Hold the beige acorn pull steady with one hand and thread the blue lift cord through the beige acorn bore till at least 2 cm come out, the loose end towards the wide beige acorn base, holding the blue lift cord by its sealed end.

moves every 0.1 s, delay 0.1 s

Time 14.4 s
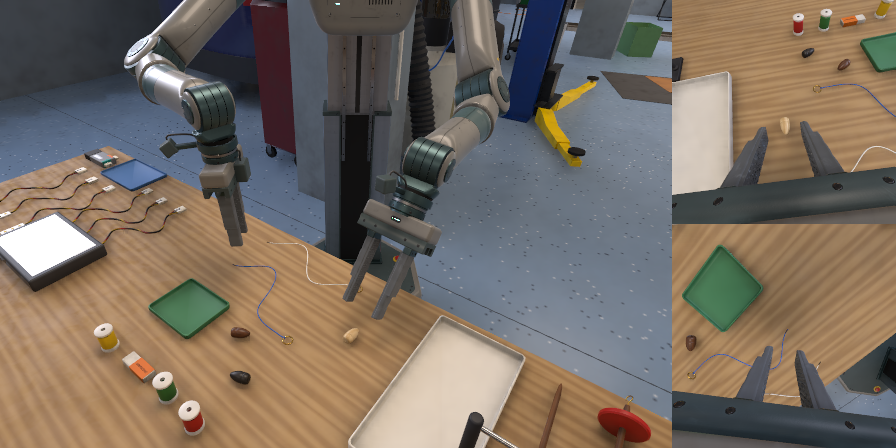C535 R453624418504600498501501600035e402557490 L512629375459579454425500566051e582572480

R506491499502499504500
R504494499501499503500
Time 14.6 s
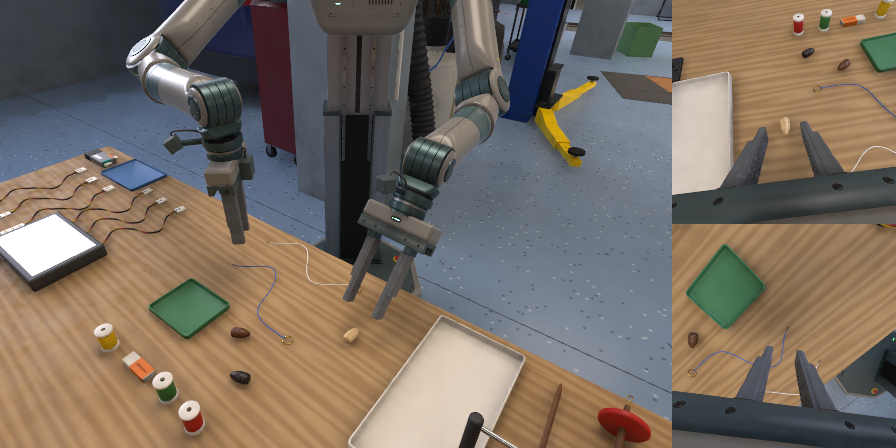C535 R454622418502600500500500600035e404557489 L512629375459579454425500566051e582572480

R503496500
hold
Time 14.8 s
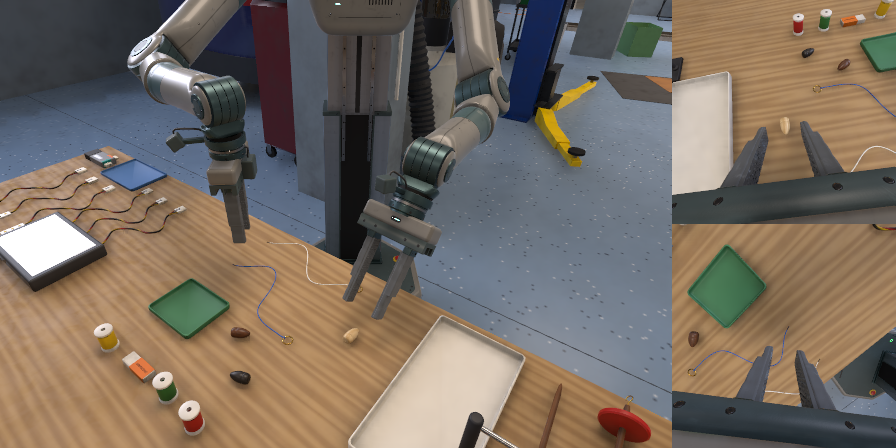C535 R454622418501600500500500600035e405557488 L512629375459579454425500566051e582572480

hold
hold
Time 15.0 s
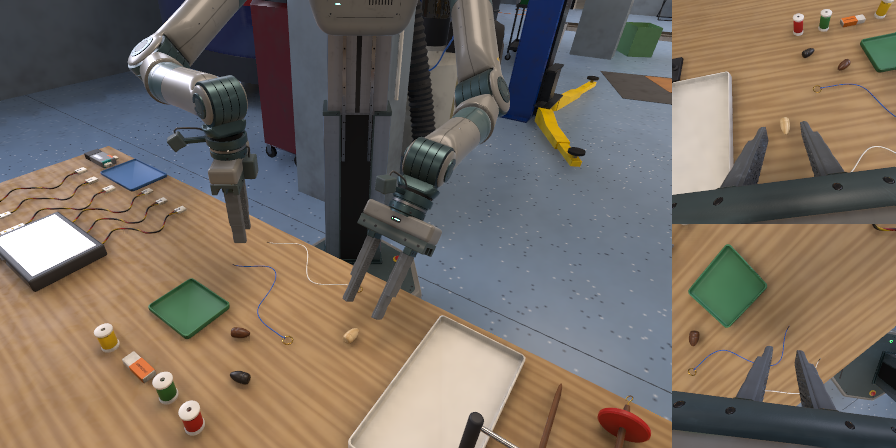C535 R455622418500600500500500600035e405557488 L512629375459579454425500566051e582572480

R501502501500500500497 L499501500500501500497
R501507501500500500493 L497505498
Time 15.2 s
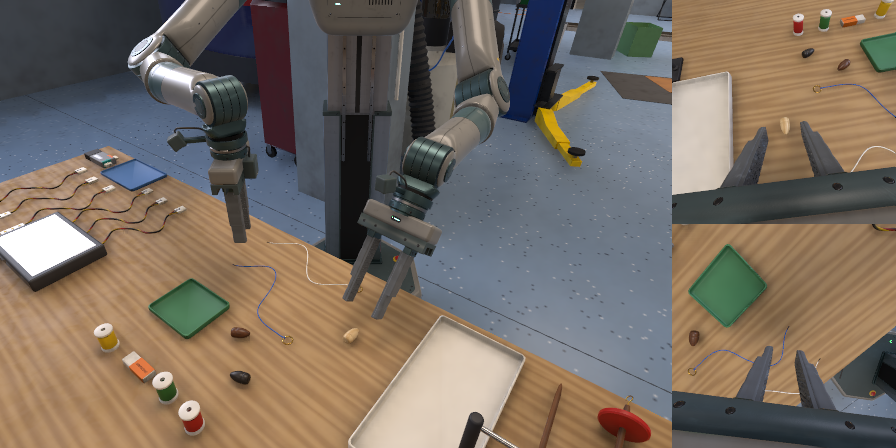C535 R455622418500600500500500600032e405557488 L512629375459579454425500566050e582572480

R500516501 L494511495499501500494
R500524501500500501494 L492517492499500500492
